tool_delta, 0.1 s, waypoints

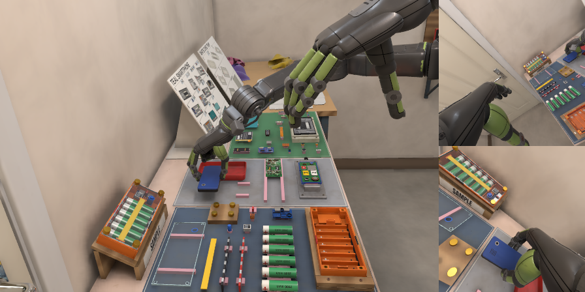R -59 470 840, -1 100 0, -99 -1 12, 46, tips 15 17 124, 23 78 125, 6 78 125, -10 41 57, -22 41 52. L 139 154 410, 0 100 0, 99 0 -12, 96, tips 15 12 123, 21 -106 124, 4 -106 125, -13 -107 122, -28 -104 102. Base. Camera 1368, -3 42 91, 100 7 0

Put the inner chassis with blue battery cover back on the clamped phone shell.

R479424499502501499486t502525494i499486498m499487497r501500500l500501499 L500500500500500500500 B499500500
